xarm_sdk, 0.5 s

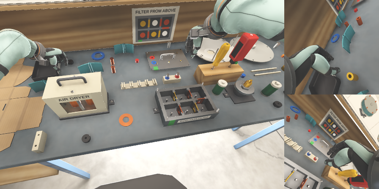R 507 -260 1052, 0 0 -100, 100 -8 0, 14, tips 12 26 105, 20 52 105, 5 52 105. L 662 236 914, 2 0 -100, -87 48 -1, 18, tips 13 -18 104, 13 -60 105, 5 -37 62. Base. Head -10 46. Camera 142 -15 1350, 58 -13 -81, -18 -98 3
right.set_servo_cartesian([507.4, -260.4, 1052.0, -180.0, -0.1, 85.3])
right.set_gripper_position(143)
right.move_thumb(12.2, 26.1, 104.7)
right.move_index(20.0, 52.1, 104.9)
right.move_middle(5.4, 52.5, 105.1)
left.set_servo_cartesian([662.3, 235.6, 914.1, -179.2, 0.3, -119.0])
left.set_gripper_position(192)
left.move_thumb(12.8, -17.6, 104.3)
left.move_index(13.1, -60.3, 105.2)
left.move_middle(5.0, -36.6, 62.3)
base.move(0.0, 0.0, 0.0)
head.move(-10.5, 45.9)

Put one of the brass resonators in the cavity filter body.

right.set_servo_cartesian([507.5, -260.5, 1051.9, -180.0, -0.1, 85.3])
right.set_gripper_position(150)
right.move_thumb(12.2, 26.0, 104.7)
left.set_servo_cartesian([645.9, 240.8, 918.3, -178.5, 0.4, -139.8])
left.set_gripper_position(193)
left.move_thumb(12.9, -17.6, 104.3)
left.move_index(12.1, -60.6, 105.0)
left.move_middle(5.0, -36.8, 62.8)
